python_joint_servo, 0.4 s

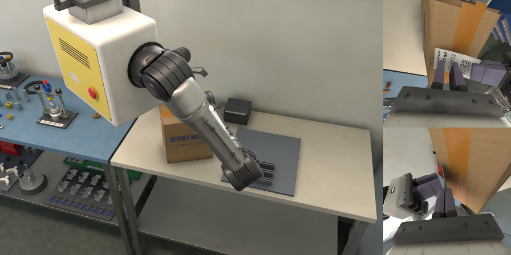R joints 19 32 -63 123 36 -47 96, 325 24 1142, 22 77 -60, -36 -51 -78, 0. L joints 32 32 -59 114 62 -92 31, 355 78 1129, -20 -28 -94, -54 -77 34, 14. Torso joints 666. Base. Camera -448 -863 2039, 50 56 -66, 73 -69 -3
right.servo_j([0.325, 0.558, -1.106, 2.143, 0.623, -0.825, 1.679])
right.gripper.move(0.000)
left.servo_j([0.555, 0.552, -1.031, 1.998, 1.076, -1.599, 0.547])
left.gripper.move(0.014)
torso.move(0.666)
base.move(0.000, 0.000, 0.000)

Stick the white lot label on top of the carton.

right.servo_j([0.252, 0.615, -1.123, 2.081, 0.618, -0.558, 1.566])
left.servo_j([0.528, 0.523, -1.061, 1.939, 1.025, -1.550, 0.521])
left.gripper.move(0.001)
